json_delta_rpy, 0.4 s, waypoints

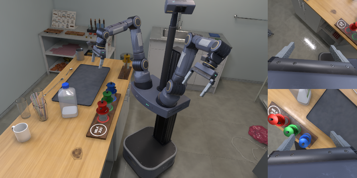R 435 -260 328, 27 0 -96, -3 -100 -1, 110. L 273 458 470, 56 -4 -83, -8 -100 0, 110. Base. Camera 1010 888 992, -52 -63 -57, -80 60 6

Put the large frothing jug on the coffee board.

{"right": {"position": {"x": -1.1, "y": -45.0, "z": 34.1}, "rotation": {"roll": -0.6, "pitch": -4.5, "yaw": 2.2}}, "left": {"position": {"x": -0.1, "y": 0.0, "z": 0.1}}}
